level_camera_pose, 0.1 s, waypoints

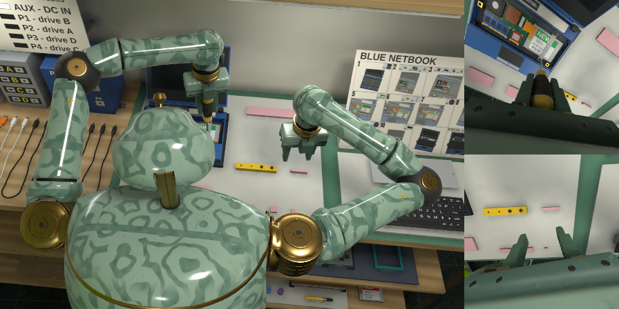R 200 871 650, -1 100 6, 100 1 9, 52. L -43 825 774, 0 100 0, 97 0 23, 29. Base. Camera 1842, 3 80 60, 100 -3 0
R550718413499600506600501509052 L489706443500600500597500523029 B500500500

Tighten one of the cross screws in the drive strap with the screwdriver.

R550718413498600506599501510052 L489707444500600500587500548000
